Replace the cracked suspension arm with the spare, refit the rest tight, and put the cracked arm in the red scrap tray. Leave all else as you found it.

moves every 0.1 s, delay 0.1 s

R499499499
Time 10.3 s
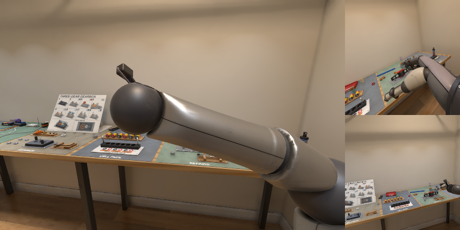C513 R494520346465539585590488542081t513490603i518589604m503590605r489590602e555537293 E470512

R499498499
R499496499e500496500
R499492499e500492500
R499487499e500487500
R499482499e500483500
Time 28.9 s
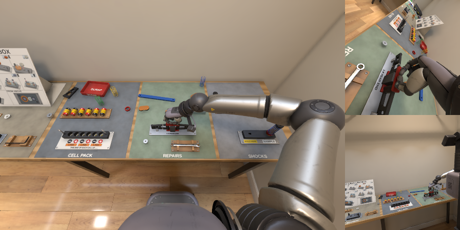C556 R498639330498600499405498530000t514530590i517542590m505537555r492535549e580565293 E500556

R509498507501527498500
R511498507502530498500
R508498506502532499500
R505498504501539499500
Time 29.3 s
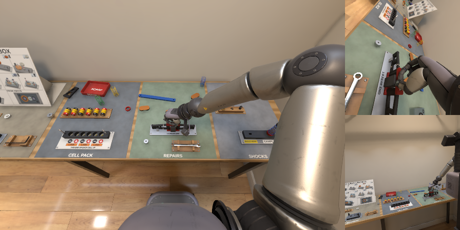C556 R499639331498600499415499553000t514533590i517542590m505538554r492535549e556536294 E500556

R504499503501534499500t500502500i500499500m500500501
R503499502501523499500r500500501
Rm500499502
Rt500504498i500497499
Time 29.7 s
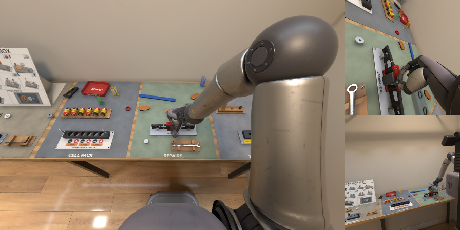C556 R501638332499600500440499580000t515532590i516542591m505537555r492535549e536527291 E500556

Rt500502498i500498499
hold
Rt500502499
Rt501503499r500500501
Rm500500501
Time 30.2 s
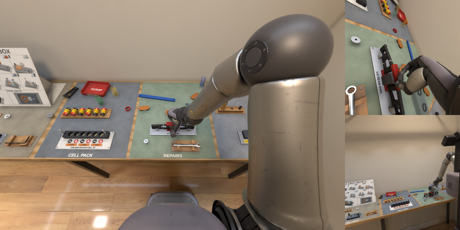C556 R501638332499600500442499582000t514533590i516541591m505536556r492535550e534527290 E500556

R500501499
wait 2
Rt500502500i500499500
R500501499499500499500t500498500i499504501m500500502r500499502
Rt500494501i498510501m500499503r500499504
R499501499500497499500t500493500i498512501m500499503r500499504
R497500499500482500500i498511501m500499503
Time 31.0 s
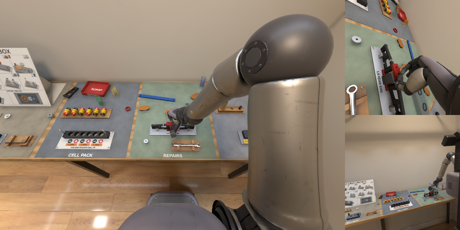C556 R501638332500600500442500582000t514530590i516546590m506536559r492534553e534527290 E500556

R496500499499465500500m500500502
R497500499499453500500i500501500m500501502
R500500500501448500500
R503499502502447500500e594585506
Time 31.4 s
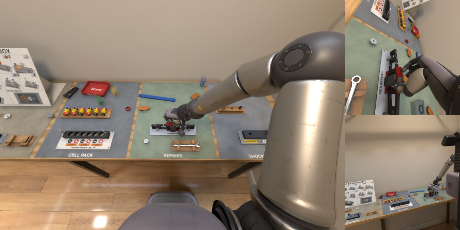C556 R499639330500600498415501553007t514526590i515554591m506536562r492534555e551533294 E500556

R506498504502450500500
R506500503501464501500
R503502501500480501500
hold
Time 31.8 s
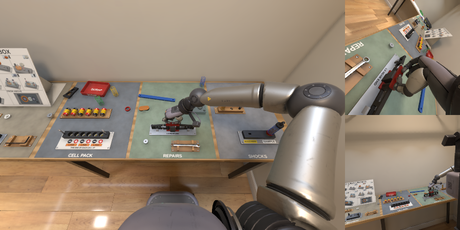C556 R500639331500600500400500505007t514525590i515554591m506536562r492534555e575558296 E500556

R499501499
hold
hold
Rt500504500i500496500
Rt500505500i500495500
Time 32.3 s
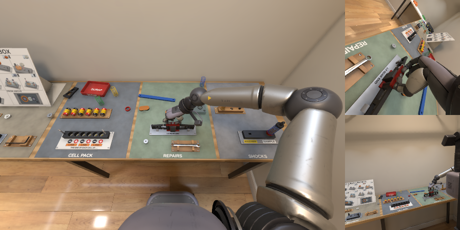C556 R500640332500600500400500501007t514525590i515554591m506536562r492534555e576561296 E500556

hold
Ri500495500
Rt500497500i500495500
Rt500498500i500499500
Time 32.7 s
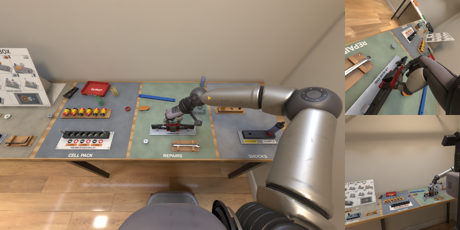C556 R500640332500600500400500501000t514529591i515549592m506536562r492534555e576561296 E500556

Rt501501498i501498498m500500499r500500499
Rt501505498i501496497m500500497r500500497
Rt501506497i501495496
Rt501506498i501494497m500500497
